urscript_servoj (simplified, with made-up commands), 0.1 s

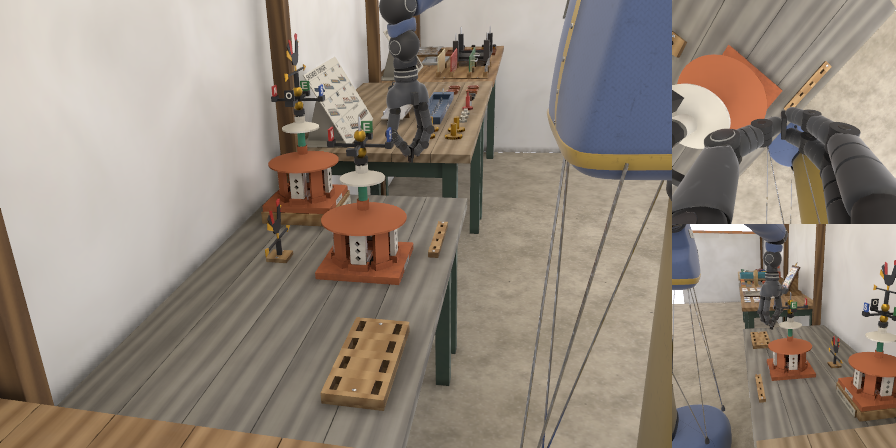R joints 105 75 -122 133 -76 -8 -66, 476 -446 295, -4 -2 -100, -85 -53 4, 1, tips 0 -13 176, 15 11 178, -15 11 178. Torso joints 843. Base. Camera 326 1248 784, 19 -91 -38, -98 -18 -6
servoj([1.8344, 1.3004, -2.1315, 2.3130, -1.3327, -0.1368, -1.1537])
rq_move(253)
set_thumb([0.000, -0.013, 0.176])
set_index([0.015, 0.011, 0.178])
set_middle([-0.015, 0.011, 0.178])
set_torso([0.843])
set_base([0.000, 0.000, 0.0000])

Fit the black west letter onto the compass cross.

servoj([1.9326, 1.2457, -2.1091, 2.3200, -1.3898, -0.0333, -1.2393])
rq_move(255)
set_thumb([0.000, -0.004, 0.172])
set_index([0.015, 0.003, 0.175])
set_middle([-0.015, 0.004, 0.175])
set_torso([0.841])
set_base([0.000, 0.000, -0.0001])
